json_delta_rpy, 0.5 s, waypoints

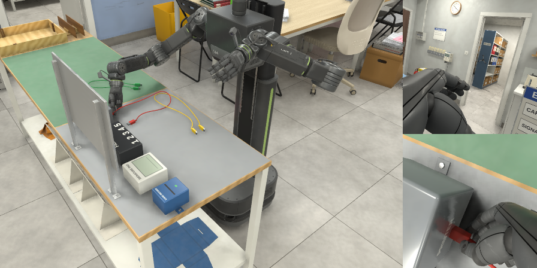R 633 -168 46, 43 86 -29, 10 -37 -93, 3, tips 16 42 101, 18 62 107, 3 53 106, -8 32 49, -18 31 46. L 488 340 397, 81 -35 -46, -52 -79 -32, 81, tips 13 10 103, 18 -89 104, 3 -89 105, -11 -90 102, -24 -88 86. Base. Camera 1156 1126 912, -50 -63 -60, -78 62 1

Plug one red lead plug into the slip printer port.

{"right": {"position": {"x": -0.3, "y": -0.3, "z": -0.2}, "rotation": {"roll": 0.0, "pitch": 0.0, "yaw": 0.1}, "grip": 0.46, "thumb": {"thumb_x": -10.2, "thumb_y": -23.7, "thumb_z": 5.1}, "index": {"index_x": 0.0, "index_y": 17.2, "index_z": -1.0}, "middle": {"middle_x": 1.2, "middle_y": 10.7, "middle_z": -0.9}, "ring": {"ring_x": -0.1, "ring_y": 0.0, "ring_z": 0.1}, "little": {"little_x": 0.3, "little_y": 0.1, "little_z": 0.0}}, "left": {"position": {"x": -0.1, "y": 0.0, "z": 0.2}}, "base": {"forward": -0.3, "left": 0.0, "turn_left": 0.0}}
